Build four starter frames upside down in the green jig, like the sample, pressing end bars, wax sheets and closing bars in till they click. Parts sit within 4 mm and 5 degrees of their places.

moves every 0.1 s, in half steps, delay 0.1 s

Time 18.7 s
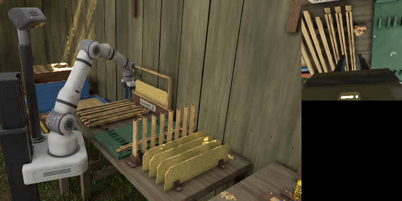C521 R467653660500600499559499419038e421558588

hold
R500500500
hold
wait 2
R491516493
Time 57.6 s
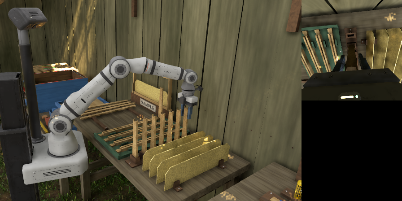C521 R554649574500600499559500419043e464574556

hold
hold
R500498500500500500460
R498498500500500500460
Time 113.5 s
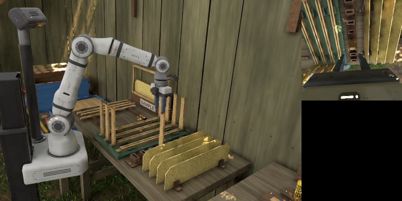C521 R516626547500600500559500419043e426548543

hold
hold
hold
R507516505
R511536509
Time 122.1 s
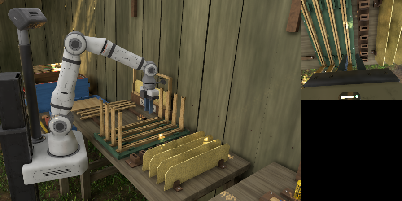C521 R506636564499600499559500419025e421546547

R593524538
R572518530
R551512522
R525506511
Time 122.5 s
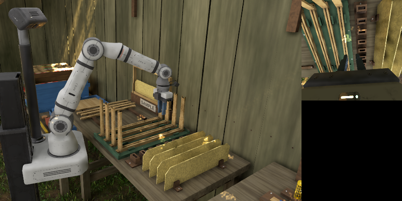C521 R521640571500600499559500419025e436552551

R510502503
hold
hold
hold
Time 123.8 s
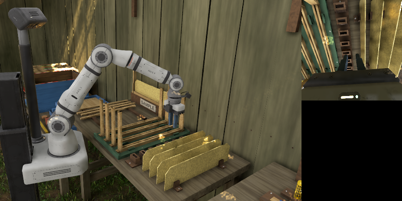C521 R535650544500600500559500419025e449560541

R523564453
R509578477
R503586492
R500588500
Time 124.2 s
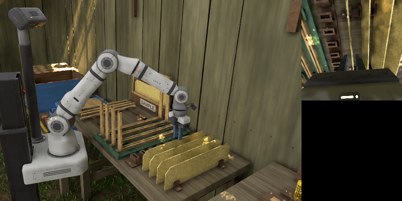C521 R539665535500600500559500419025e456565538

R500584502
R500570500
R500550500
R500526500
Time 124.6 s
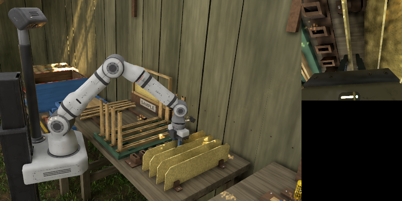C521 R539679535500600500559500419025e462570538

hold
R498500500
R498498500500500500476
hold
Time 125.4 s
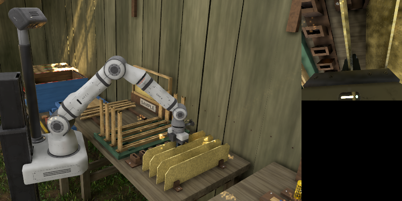C521 R539681535500600500559500419003e462570538

hold
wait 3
R502476500
R500450500
R498416502
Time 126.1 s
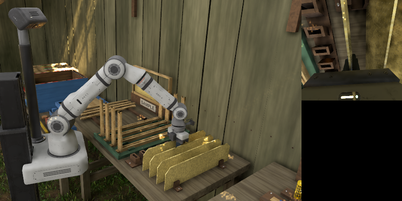C521 R539677535499600500559500419003e460569538

R494396505
R486388518
R477388531
R467394544
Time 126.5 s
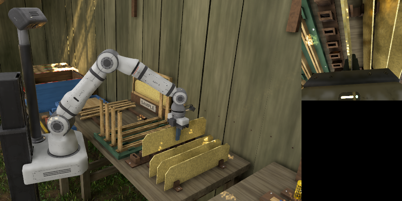C521 R536653539500600499559499419003e451561540

R463398550
R460402555
R460402555
R460402555
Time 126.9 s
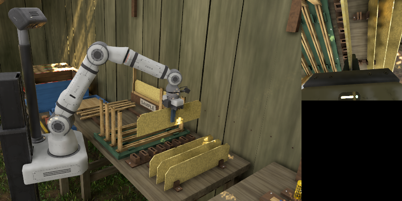C521 R529636549500600499559499419003e439554544

R460402555
R456408559
R451416566
R444434577
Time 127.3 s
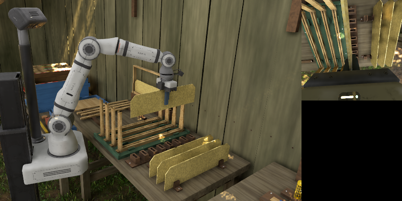C521 R519615563500600499559499419003e429549547

R439452585
R434474592
R432490596
R430500596
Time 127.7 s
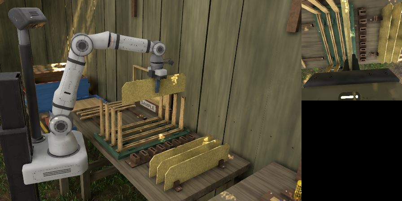C521 R507611578500600499559499419003e419546550

R430502596
R430500596
R430502596
R430502596
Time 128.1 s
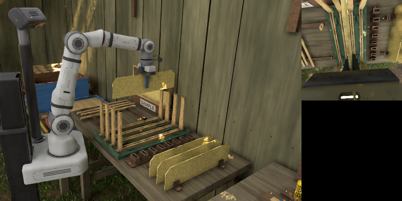C521 R493611598501600499559499419003e413545553

R430504594
R435508588
R446516576
R465530550
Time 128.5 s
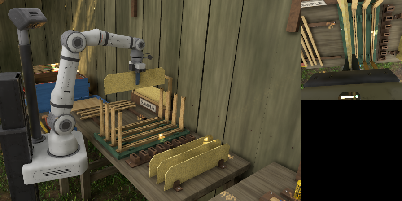C521 R481613615501600499559499419003e410545556

R483536524
R495526507
R498510502
hold
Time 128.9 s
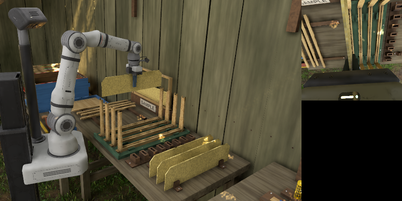C521 R478618619500600499559499419003e410545557

hold
hold
R500516498
R502532498
R502546500
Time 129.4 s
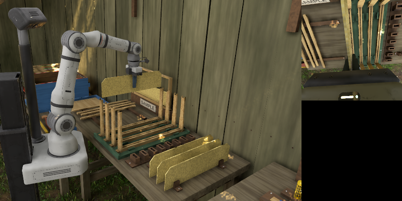C521 R478621618500600499559499419003e411545558

R500550500
R500562500
R500576500
R500592500
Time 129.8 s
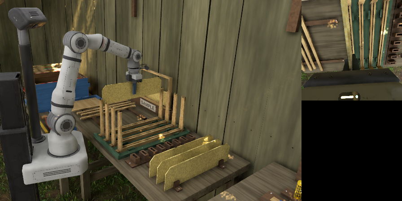C521 R479636619500600499559499419003e413546560

R500602500
R500606500
R500606500
R500604500
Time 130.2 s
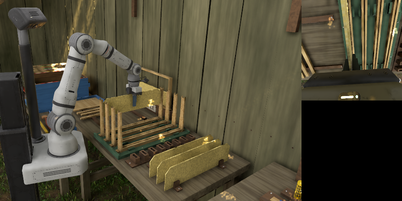C521 R479654619500600499559499419003e419549565

R500596498
R500574500
R500550500
R498526500
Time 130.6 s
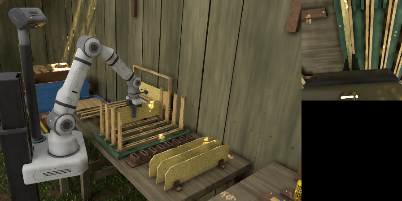C521 R479670619500600499559499419003e425553571

hold
R500500500
hold
hold
R500500500
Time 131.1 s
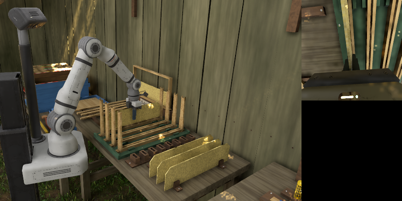C521 R479672619500600499559499419003e426553572

R500504500
R500508500
R500510500
R500510500
R500512500
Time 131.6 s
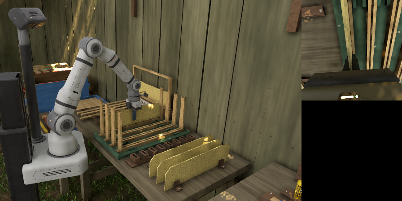C521 R479673619500600499559499419003e427554572

R500512500
R500514500
R500514500
R500516498
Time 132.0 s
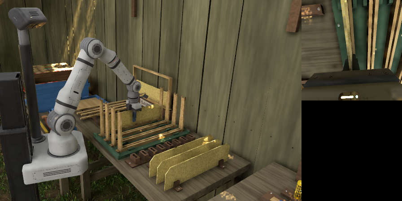C521 R479675619500600500559499419003e428554573

R500520498
R500520500
R500522500
hold
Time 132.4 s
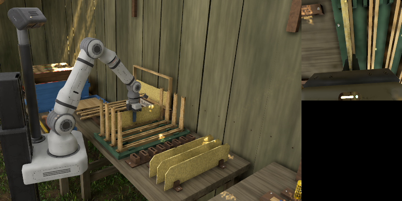C521 R479676619500600499559499419003e428554574

hold
R500514500500500500522
R500506500
R500504500
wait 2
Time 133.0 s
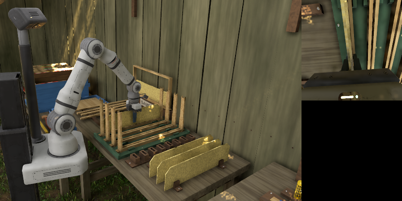C521 R479676619500600499559499419019e428554573

hold
hold
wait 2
R500478500
R500450500
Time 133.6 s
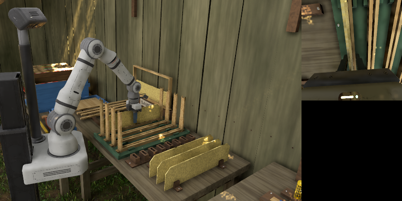C521 R479675619500600499559499419025e427554573

R500416500500500500500
R502400498
R511400487
R523412471
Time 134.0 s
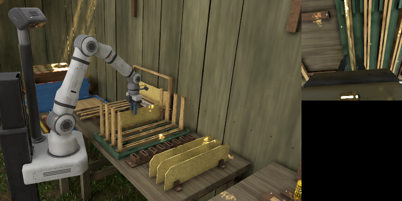C521 R479657618500600499559499419025e420549566

R545440449
R565464430
R577482417
R579486413
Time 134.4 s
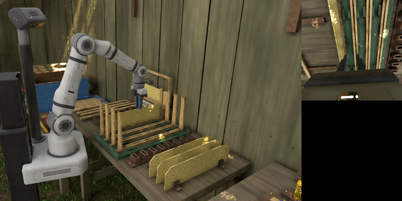C521 R493648603500600500559500419025e421548560

R578486411
R578486411
R578486411
R579484413
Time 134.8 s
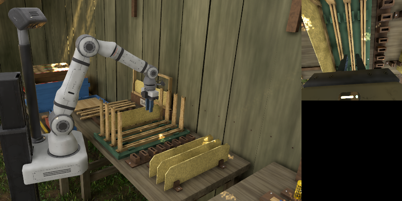C521 R506645588499600500559500419025e428550555

R578486411
R579486413
R575486413
R571486420
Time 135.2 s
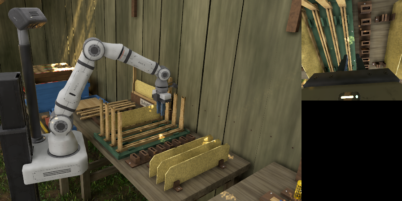C521 R523642568499600500559500419025e437553551

R557490435
R539494455
R520496478
R507498491
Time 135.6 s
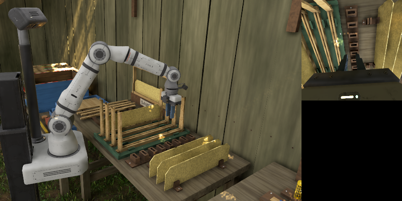C521 R530640560499600500559500419025e443556548

hold
hold
hold
R508504483
R518512462
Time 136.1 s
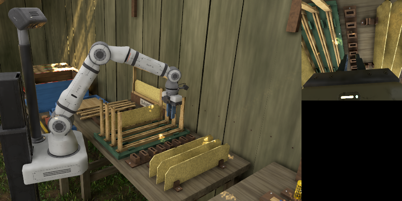C521 R531641559500600499559500419025e443556548

R529522434
R535526420
R542528409
R544530405
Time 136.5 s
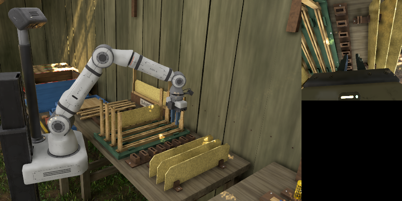C521 R538645544499600500559500419025e449560542

R542534407
R538536411
R530550430
R523564451
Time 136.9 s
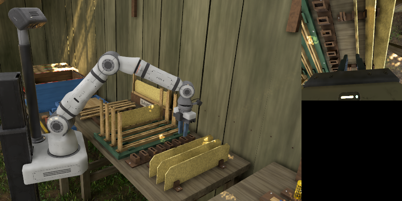C521 R546655526499600500559500419025e458567535

R511580477
R503586492
R498588500
R500582500
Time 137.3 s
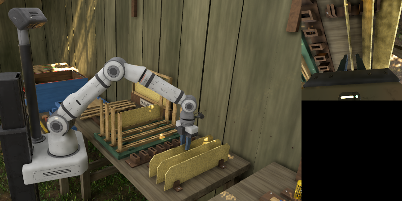C521 R547670524499600500559500419025e464572533

R500568500
R500550500
R500528500
hold
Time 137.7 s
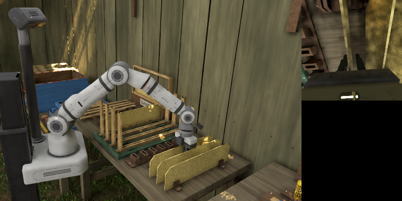C521 R547681524499600500559500419025e467576533

hold
R498498500500500498476
hold
R500498500500500500500
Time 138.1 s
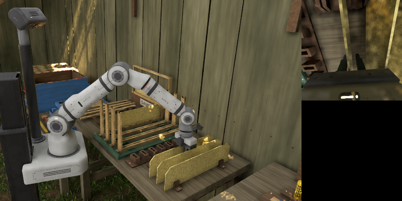C521 R547681524500600499559499419016e467576533

hold
hold
hold
hold
hold
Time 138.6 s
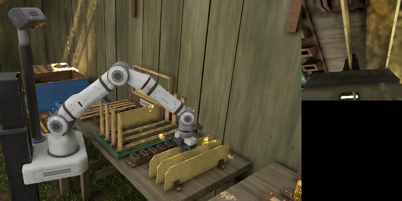C521 R547681524499600500559500419003e467576533

R502476498
R500448500
R498412502
R493394509
R481388526
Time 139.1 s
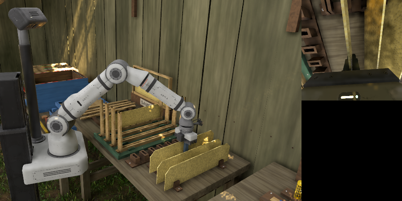C521 R547669524500600499559500419003e462570534

R468392542
R460400557
R453408564
R451412568
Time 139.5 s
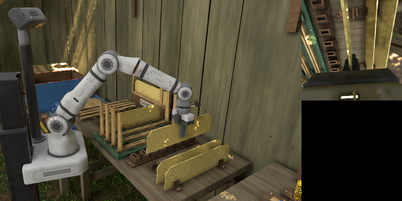C521 R540648533500600499559499419003e450560539

R449412568
R449412568
R449414568
R450414570
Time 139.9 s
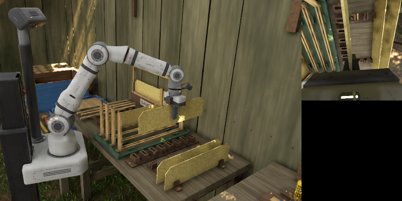C521 R530631547500600499559499419003e438553544

R450416570
R446426576
R441438583
R434458590
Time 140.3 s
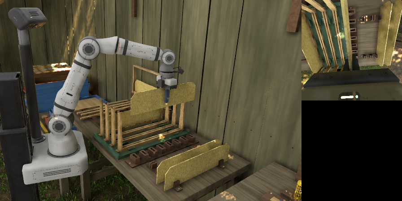C521 R520615561500600499559499419003e427548547

R430476594
R428490597
R429498599
R429502599
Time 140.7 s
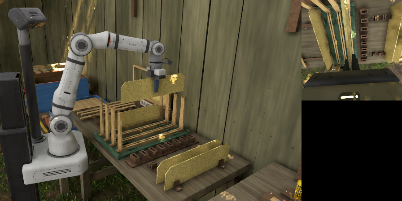C521 R506611580500600499559499419003e417546551

R431504598
R436510592
R444518579
R461530551
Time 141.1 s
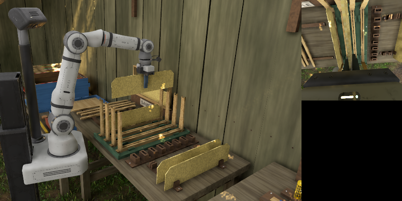C521 R492612599501600499559498419003e412545553

R481536526
R495526509
R500512502
hold
